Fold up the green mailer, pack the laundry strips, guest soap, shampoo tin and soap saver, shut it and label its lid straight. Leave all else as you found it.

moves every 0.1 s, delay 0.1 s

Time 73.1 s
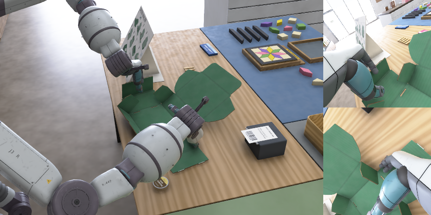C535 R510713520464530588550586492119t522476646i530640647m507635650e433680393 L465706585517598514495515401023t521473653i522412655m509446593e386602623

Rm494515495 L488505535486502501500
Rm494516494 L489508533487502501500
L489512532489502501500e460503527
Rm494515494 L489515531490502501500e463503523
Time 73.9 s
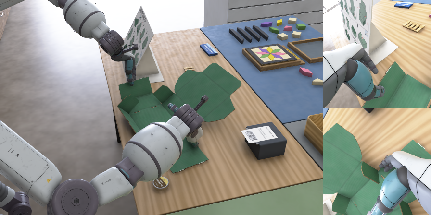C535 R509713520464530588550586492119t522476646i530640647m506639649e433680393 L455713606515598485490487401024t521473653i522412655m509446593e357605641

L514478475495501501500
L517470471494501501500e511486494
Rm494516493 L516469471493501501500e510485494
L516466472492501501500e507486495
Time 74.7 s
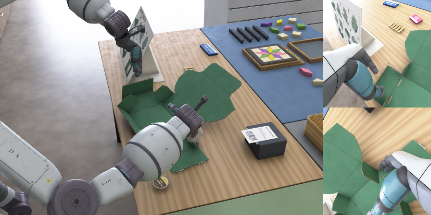C535 R509713520463530588551586492119t522476646i530640647m506639649e433680393 L464692587514594469488471405023t521472653i522412655m509446593e362597638

hold
hold
hold
L503500500
Rm495518493 L503499501
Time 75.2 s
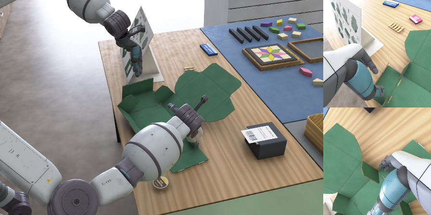C535 R509713520463530588550586492119t522476646i530640647m506639649e433680393 L464692587514594469488471405023t521472653i522412655m509446593e362597639

hold
hold
hold
L498510480501507499500t500503500i500497500
L495519460502515499500t500506500i499494500
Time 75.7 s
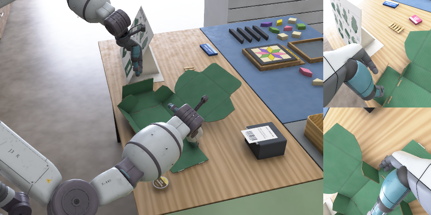C535 R509713520463529588550586492119t522476646i530640647m506640649e433680393 L464692587514594469487471405023t521472653i522412655m509446593e362597639

L493523452503518498500t500509500i499491500e517508491
L493521453503518497500t500509500i499492500e518506489
L492522452502518498500e519508488
L493523453502517498500e520511487
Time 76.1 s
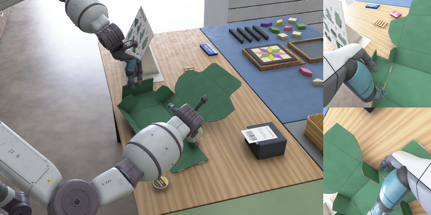C535 R509713520463529588550586492119t522476646i530640647m506640649e433680393 L461700569509595470464475410035t521480653i521403655m509446593e369600635

L493523453502517498500e521512485
L493522453502518498500e522512484
L492523453502518498500e522513483
Rm495518493 L493526457502516498500e522516482
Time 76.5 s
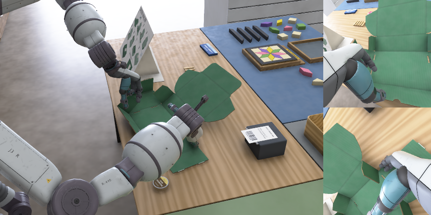C535 R509712520463529588550586492119t522476646i530640647m506640649e433680393 L457709548504596472441480422039t521483653i521401655m509446593e379605628

Rm494518493 L498534474501510498500e516521486
Re499500499 L501544492e509527491
L508531503
L514510508499500501500
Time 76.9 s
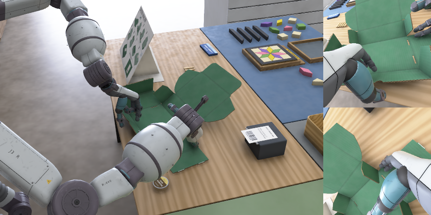C535 R509713520463529588550586492119t522476646i530640647m506640649e433680393 L455724536501597474429483432039t521483653i521401655m509446593e386614622

L515500507495501505500
L514499506490503509500
L514498506488503512500
L514498506488503512500e497493503
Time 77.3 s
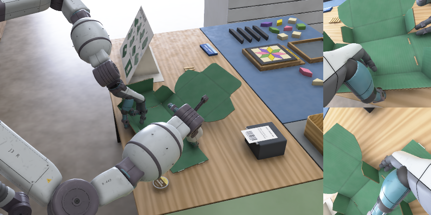C535 R509712520463529588550586492119t522476646i530640647m506640649e433679393 L460726538494594467429473435039t521483653i521401655m509446593e385614623

L515499505488503512500e499496501
L515500504487503512500t501499500e500503500
Rm495518493 L515502505487503512500
L515504505488503511500
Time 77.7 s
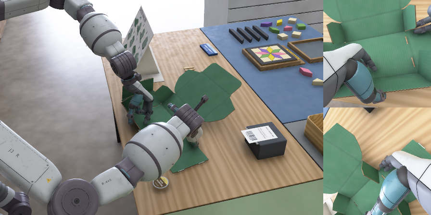C535 R509712520463529588550586492119t522476646i530640647m506640649e433679393 L464725540476584452433450446040t520485653i521401655m509446593e385613623

L510510503492502507500t501498500
R502508498 L505515501t501497500
R508502500501500503500 L501515500i500496500
R516496503503499504500 Lt500493500i500492500
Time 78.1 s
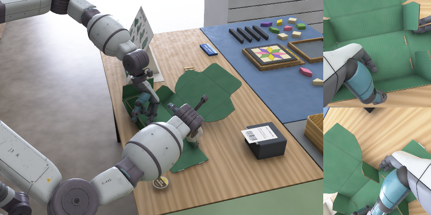C535 R509712520463529588550586492119t522476646i530640647m505641649e434679394 L468726541467576444436438454040t522487653i522409654m509446593e385619622

R528498503507497507500 Li499489501
R535503502511495509500m499511495 L499510499499500502500t499492500i499486501
R538507503513494510500m500508497 Lt499491500i499484501
R535507503513494509500m502501500 Li499482501
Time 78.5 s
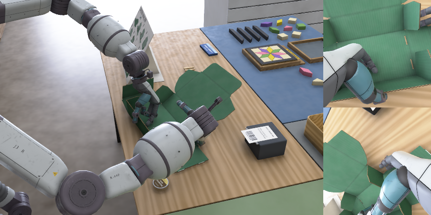C535 R518710521457518589542591502119t522476646i530640647m501650645e438679403 L468727541467576444437438453038t523486653i522410653m509446593e386619622

R522507503509496505500m502501500 Lt498492500i499481502
Rm503501499 Li499480502
Rm503502498 Li499478501
R502505500501500500500m504503498 Li499475500
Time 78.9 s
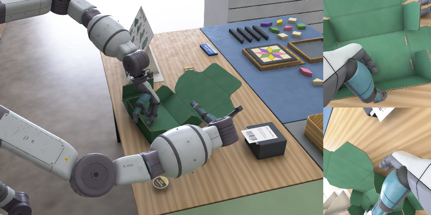C535 R527710522451504587534593515119t522476646i530640647m503644648e442677416 L468727541467576444437438453035t523484653i522410654m509446593e386619622

Rm503503499 Li499474500
Rm502503499 Lt497495499i499473499
R503503501 Li499472499
Rm501502500 Li499470499
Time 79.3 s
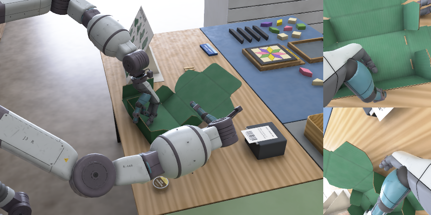C535 R527710522451503587534593515119t522476646i530640647m507642648e442677416 L468726540467576444437438453034t522481653i522408654m509446593e386619622

Li500469499
Rm500501500 Lt498497500i500468499
Rm499500500 Li500466498
Lt498498500i500465498
Rm499499500 Lt498498500i500464497
Li500463497
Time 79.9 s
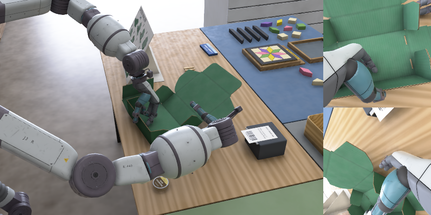C535 R527711522451503587534593516119t522476646i530640647m507643648e442677416 L468726540467576444437438453034t521481653i522407654m509446593e386618622

Rm499499500 Lt498499500i500462496
Rm499499500 Li500461496
Li500460496
Li500459495
